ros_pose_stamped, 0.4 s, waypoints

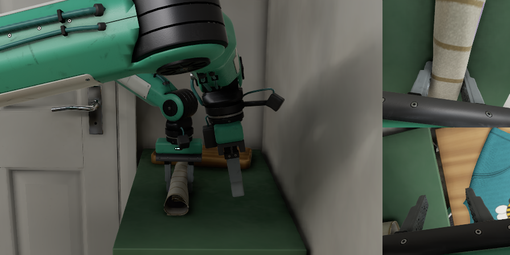R 644 -109 1005, 16 -6 -99, -34 -94 0, 60. L 644 226 878, 1 1 -100, -93 38 -1, 40. Base. Camera 265 -937 1332, 32 92 -24, 94 -33 1
right_pose: {position: {x: 0.6442, y: -0.1091, z: 1.0049}, orientation: {x: 0.981, y: -0.173, z: 0.085, w: 0.014}}
right_gripper: {position: 0.0598}
left_pose: {position: {x: 0.6436, y: 0.2261, z: 0.8783}, orientation: {x: -0.558, y: 0.830, z: 0.001, w: 0.006}}
left_gripper: {position: 0.0403}
base: {forward: 0.0000, left: 0.0000, turn_left: 0.000}

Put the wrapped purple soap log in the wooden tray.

right_pose: {position: {x: 0.6443, y: -0.1088, z: 1.0048}, orientation: {x: 0.981, y: -0.173, z: 0.085, w: 0.013}}
left_pose: {position: {x: 0.6444, y: 0.2279, z: 0.9060}, orientation: {x: -0.562, y: 0.827, z: 0.001, w: 0.005}}
left_gripper: {position: 0.0008}
base: {forward: 0.0000, left: 0.0001, turn_left: 0.000}
